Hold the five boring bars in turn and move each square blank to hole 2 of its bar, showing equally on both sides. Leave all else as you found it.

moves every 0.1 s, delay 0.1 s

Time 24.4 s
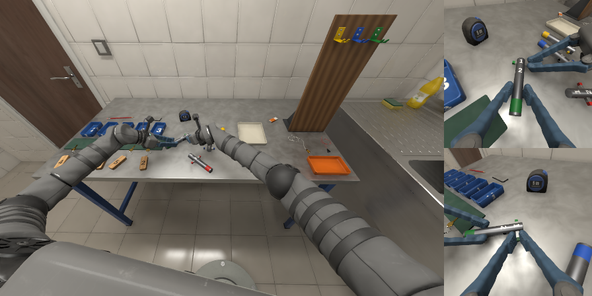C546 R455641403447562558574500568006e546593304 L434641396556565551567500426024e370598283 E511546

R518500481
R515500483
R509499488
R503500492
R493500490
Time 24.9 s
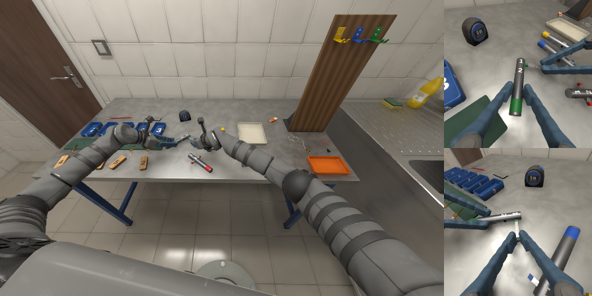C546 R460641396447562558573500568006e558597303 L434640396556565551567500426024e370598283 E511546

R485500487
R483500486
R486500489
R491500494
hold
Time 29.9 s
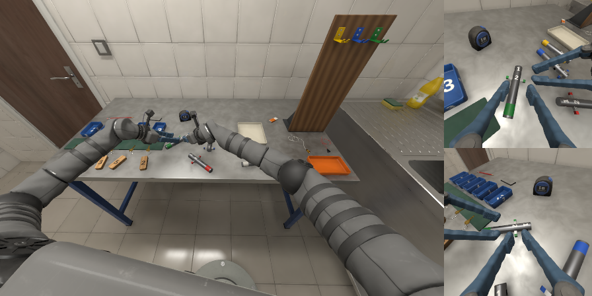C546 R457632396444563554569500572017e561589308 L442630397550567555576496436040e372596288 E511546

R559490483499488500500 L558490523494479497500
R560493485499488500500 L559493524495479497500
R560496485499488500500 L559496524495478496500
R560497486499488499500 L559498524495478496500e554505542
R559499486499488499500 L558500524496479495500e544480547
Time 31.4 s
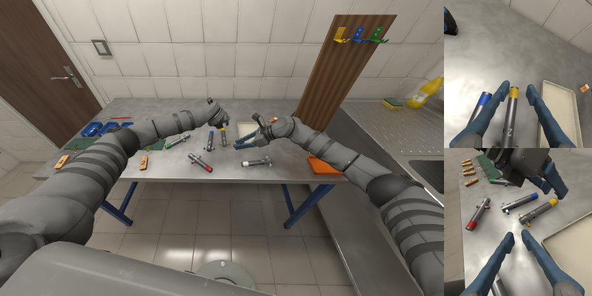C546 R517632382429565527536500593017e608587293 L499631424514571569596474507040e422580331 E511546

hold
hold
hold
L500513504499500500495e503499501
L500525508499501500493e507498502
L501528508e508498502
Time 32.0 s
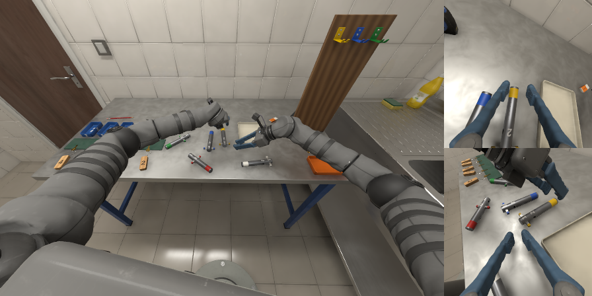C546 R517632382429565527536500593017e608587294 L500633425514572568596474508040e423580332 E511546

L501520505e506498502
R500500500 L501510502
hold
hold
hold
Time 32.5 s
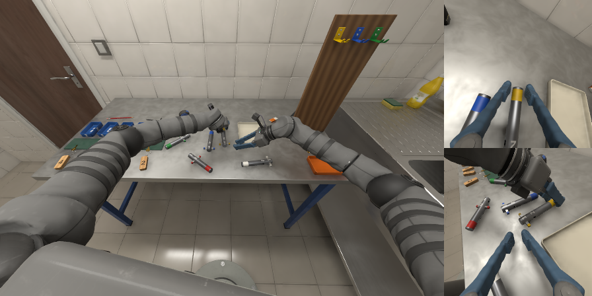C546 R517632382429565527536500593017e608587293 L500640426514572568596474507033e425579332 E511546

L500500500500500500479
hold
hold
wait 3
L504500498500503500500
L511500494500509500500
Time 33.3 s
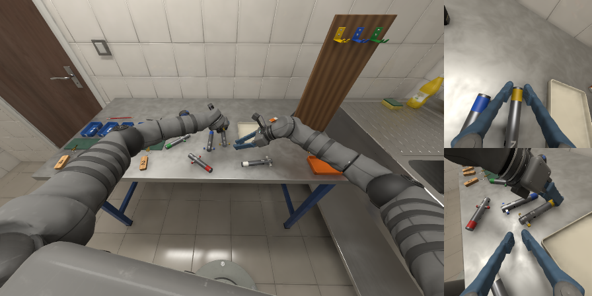C546 R517632382429565527536500593017e608587293 L500640426514572568596474507023e425579332 E511546

L517500491500514500500
L520500489500517500500
R498504501 L520500489500518500500
R494512503500500499500 L520500488500518499500
R491517503 L520500487500518499500
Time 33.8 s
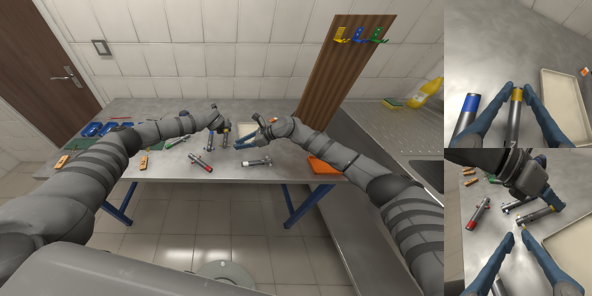C546 R517633382429565527536500593017e607587294 L507640422529572563596475486023e423580332 E511546

R491515503 L520500486500518499500
R494510502 L517500489500514500500
R497505502500500500500 L510500493500508500500
R499502501
hold
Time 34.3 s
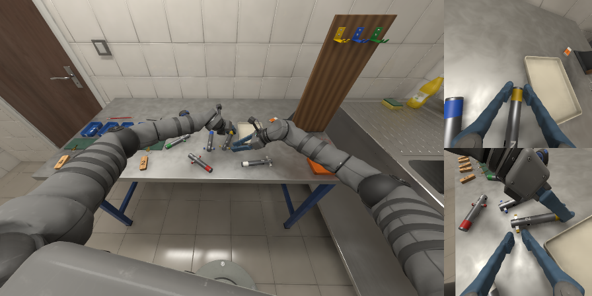C546 R514638383430566527536500593017e604589295 L514640418541572556591475466023e422580331 E511546

hold
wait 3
R492505502
R484510505500499500500
R481511505
R486507505
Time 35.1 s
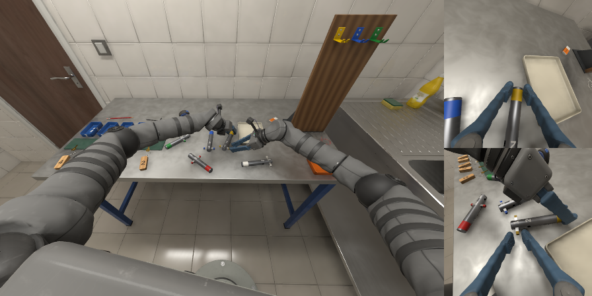C546 R510640384429566526535500594017e600590297 L514640418541572556590474466023e422580331 E511546

hold
R497501501
hold
hold
R500500500500500500483
hold
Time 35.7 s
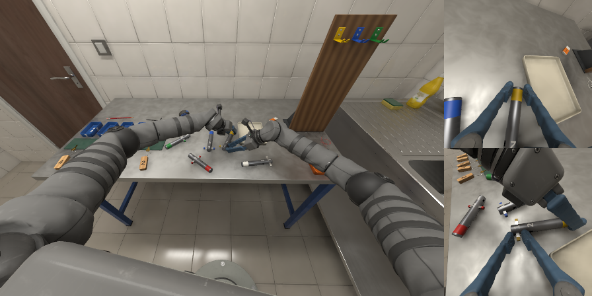C546 R508641385430566526535500594017e598591297 L514640418541572556590474466023e422580331 E511546

hold
hold
hold
hold
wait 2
R505500498
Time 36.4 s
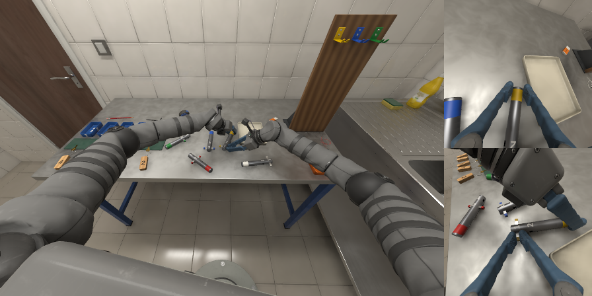C546 R508641385429566526535500594006e598591297 L514640418541572556590474466023e422580331 E511546

R511500496
R520500493
R524500491
R524500491
R520500492
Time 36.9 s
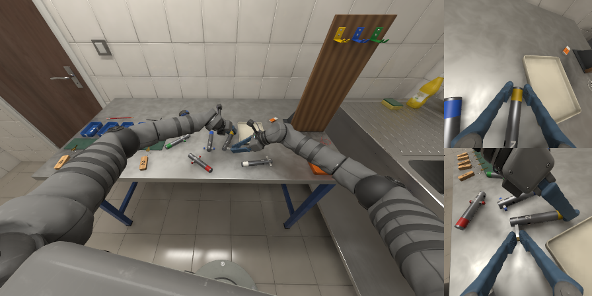C546 R516641382430566526535500594006e605591294 L514640418541572556591474466023e422580331 E511546

R513500496
R508500500
R506500510
R508500519
R506499521
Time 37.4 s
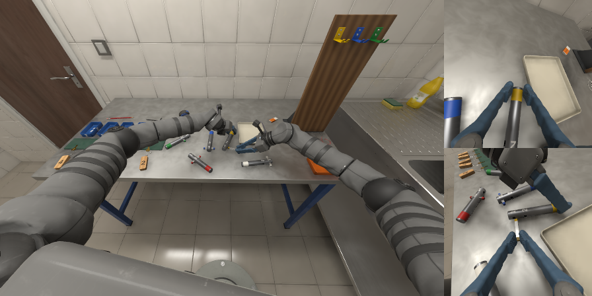C546 R520641384429566526534500594006e605590294 L514640418541572556591474466023e422580331 E511546

R504500517
R502500510
hold
hold
hold
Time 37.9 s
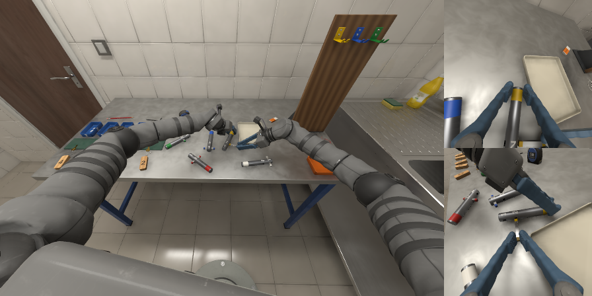C546 R521641388430566526535500594006e602589296 L514640418541572556591474466023e422580331 E511546

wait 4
R500499500500501500500
R499499501
R497499501
R495500502
R496500502
hold
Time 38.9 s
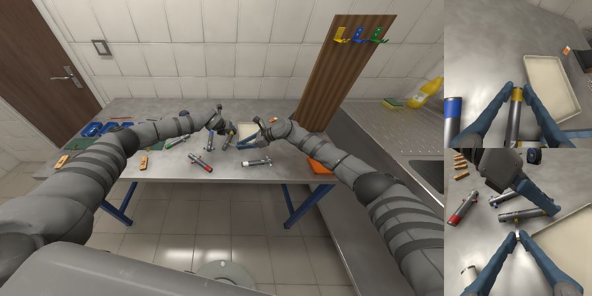C546 R520641389430566527535500593006e601589296 L514640418541572556590474466023e422580331 E511546

hold
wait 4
R492500503
R484500506
R477500508
R478500508
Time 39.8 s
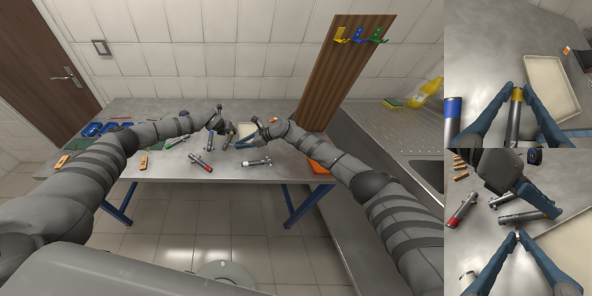C546 R516641390430566526535500594006e597589299 L514640418541572556590474466023e422580331 E511546

R483500506
R489500504
hold
R498500501500500500511 L500500500500500500510
hold
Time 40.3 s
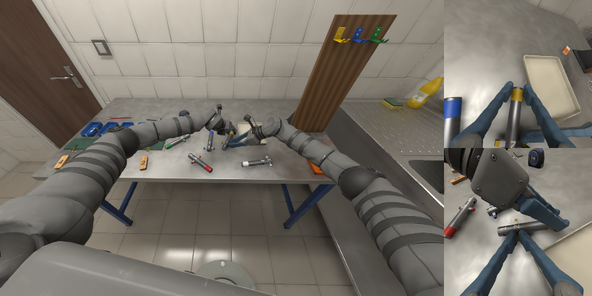C546 R511641392430566527535500594006e593589300 L514640418541572556590474466023e422580331 E511546

R500500500
hold
hold
hold
hold
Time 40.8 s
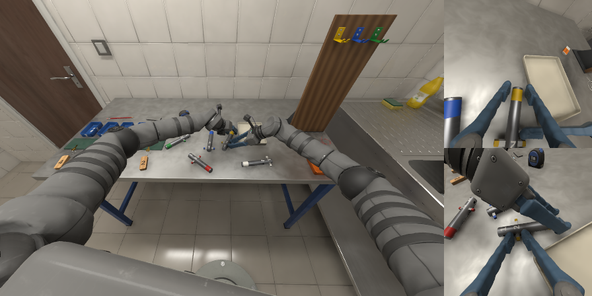C546 R511641392430566527535500594017e593589301 L514640418542572556590474466033e422580331 E511546

hold
R504490498500501500500 L498488495500502500500
R509479496500502500500 L496477489501505501500
R519472490500506500500 L497470479502511502500
R527474483500511500500 L501474470503516503500e475480498
R532479476500514500500 L505481463504520504500
R534484472500515500500 L508486459504521504503
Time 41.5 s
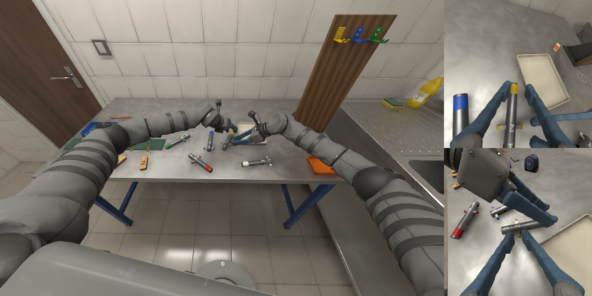C546 R518632388433566533544500590017e608585294 L514631410547571552586478453033e413573331 E511546

R535489471500515500500 L510491457504522503500
R536492470499516501500e541500463 L513494456505522503500
R537494469499516501500 L514497456505522502500
R537495470499515501500 L515498455505522502500
R537498470499515500500 L515499456505522501500
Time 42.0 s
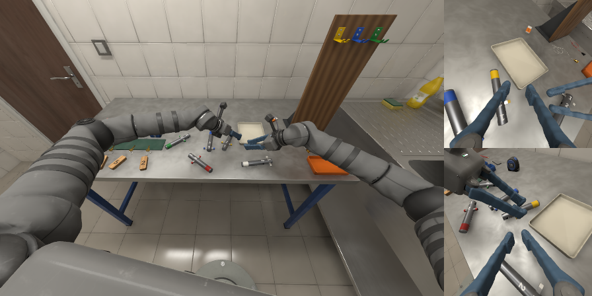C546 R534628375443566548564500576017e626584278 L519627391559570541567487427036e406571328 E511546

R537499470500515500500 L516500456505522501500
R537501469500516500500 L516502457506522500503
R537502469500516500500 L517504457505522499500e497499499
R537504470499515500500 L519506457505522499500
R536506472499515500500 L521508460505521499504
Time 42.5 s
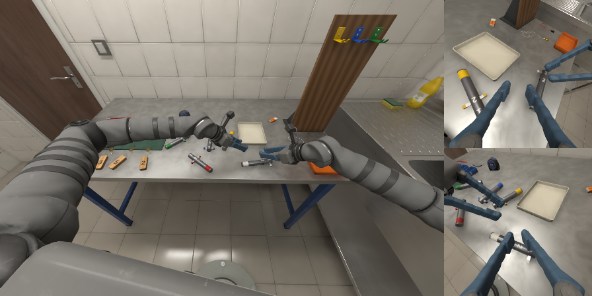C546 R550628362456566561581500559017e638584260 L526628372569568526539495408036e404570327 E511546

R532511478499514500500 L522510466505519498500
R525513485500512500500 L520512475504517498500
R515511492 L513510485
R507506496500504499500
R502502499 L502501498500502500500
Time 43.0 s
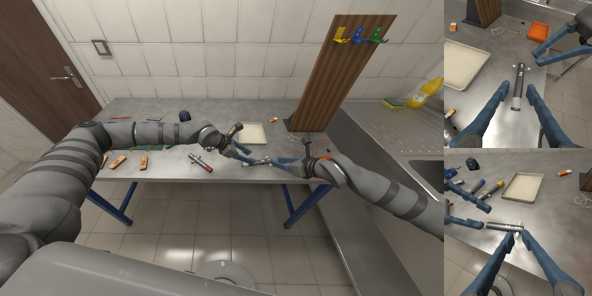C546 R562632354467566567590500544017e642585251 L534632360575565513516500401040e407573328 E511546

L500500500
hold
hold
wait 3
L504512501
L508523501
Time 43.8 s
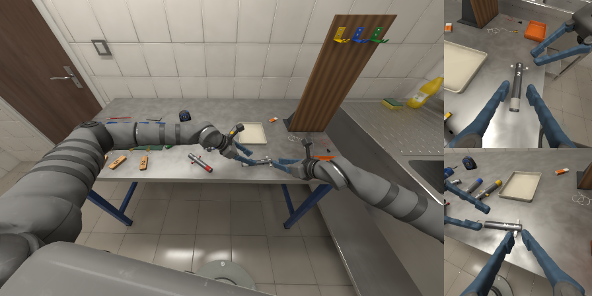C546 R562632354468567567590500543017e641585251 L534632360575565512515500401040e407573328 E511546

L509527501
L506520501500499499500
L502511501
L500505500
hold
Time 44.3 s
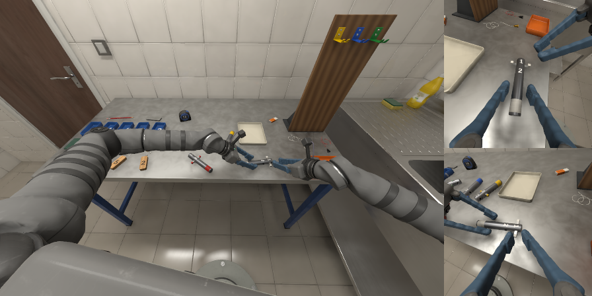C546 R562632354468567567590500543017e641585251 L537641361575565512516500401040e410579328 E511546

hold
hold
L500500500500500501472
hold
hold
hold
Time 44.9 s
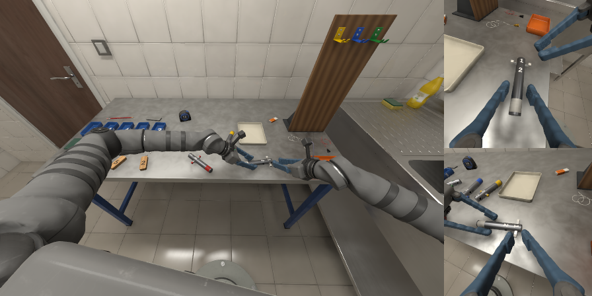C546 R562632354468567567590500543017e641585251 L537641360575565512516500401040e411578328 E511546

hold
hold
L500500500500499500500
L500500499500495500500
R500501501 L500500498500490500500
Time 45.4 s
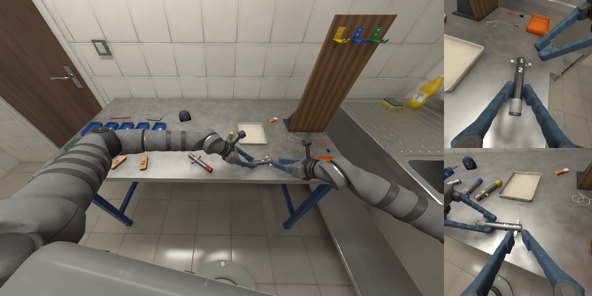C546 R562632354468567567590500543017e641585251 L537641360575565513517500401024e411578328 E511546

R498508504 L501500497500486500500
R496515508 L501500497500484499500
R495516508 L501500497500484499500
R497512507 L501500498500485499500
R498506504 L501500499500490500500
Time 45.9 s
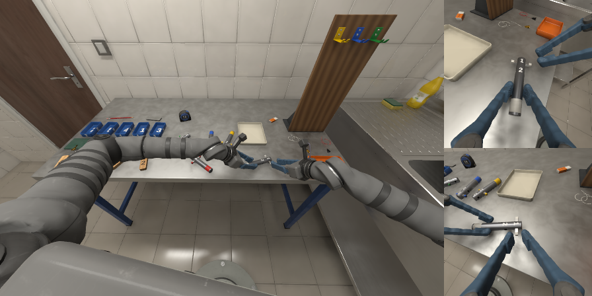C546 R561637356468567567590500544017e639588253 L537641359571565528537500407024e410586325 E511546

hold
L501500500500498500500
hold
hold
hold
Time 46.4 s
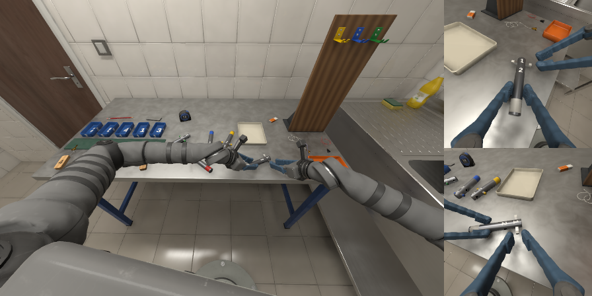C546 R560638357468567567590500543017e639589253 L537641359568565533544500410024e411588325 E511546

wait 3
R496506507500500501500
R492512513
R491512515
R494508512500501500500
R497503507
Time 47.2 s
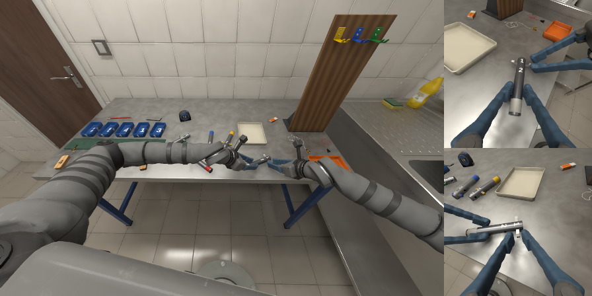C546 R558641361467566567590501544017e636592257 L537641359568565533544500410024e411588325 E511546

hold
hold
hold
R500500500500500500483
hold
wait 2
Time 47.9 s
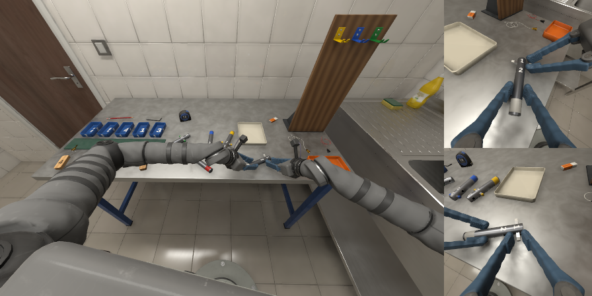C546 R557641362468567567590500543017e635592258 L537641359568565533544500410024e411588325 E511546

hold
hold
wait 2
R502500495
R505500489e507494492
R508500482
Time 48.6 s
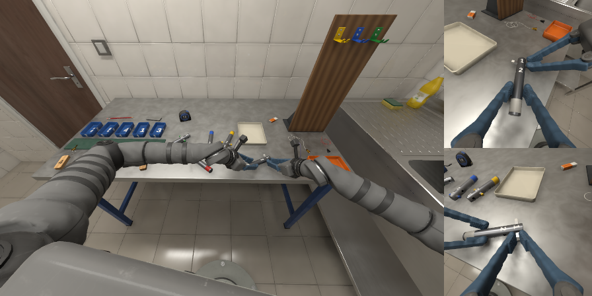C546 R558641362468567567590500543006e636592256 L537641359568565533544500410024e411588325 E511546

R510500478
R510500478
R509500480
R506500487
R501500492
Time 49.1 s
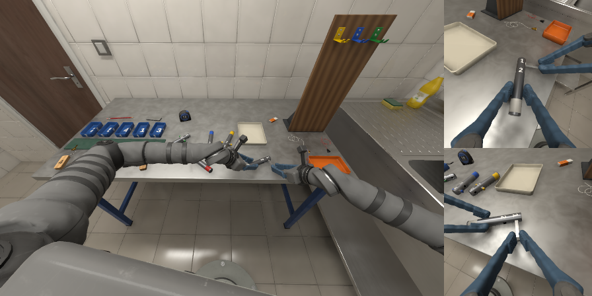C546 R562641353468566568590500543006e641589249 L537641359568565533544500410024e411588325 E511546

R491500493
R482500492
R480500492
R483500494
R490500497
